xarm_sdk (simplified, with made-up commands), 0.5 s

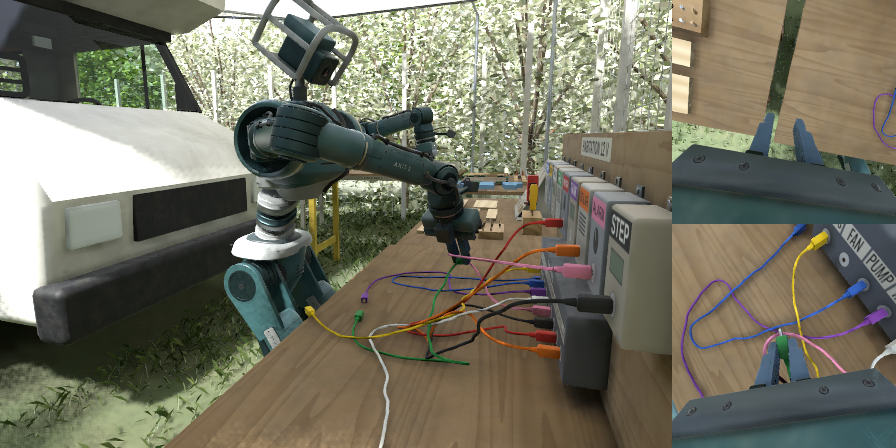R 477 -179 110, 20 45 -87, 93 -36 3, 14. L 338 371 232, 20 0 -98, -1 -100 0, 28. Base. Camera 549 -1181 368, -33 93 -18, 94 34 -2
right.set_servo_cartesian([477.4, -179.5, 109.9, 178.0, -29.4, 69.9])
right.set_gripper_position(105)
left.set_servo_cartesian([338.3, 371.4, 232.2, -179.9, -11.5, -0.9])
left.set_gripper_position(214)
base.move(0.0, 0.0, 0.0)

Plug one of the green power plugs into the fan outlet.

right.set_servo_cartesian([474.3, -172.0, 107.8, 178.6, -29.9, 69.4])
right.set_gripper_position(0)
left.set_servo_cartesian([338.3, 373.3, 231.4, -180.1, -11.5, -0.8])
base.move(0.0, -0.1, 0.0)
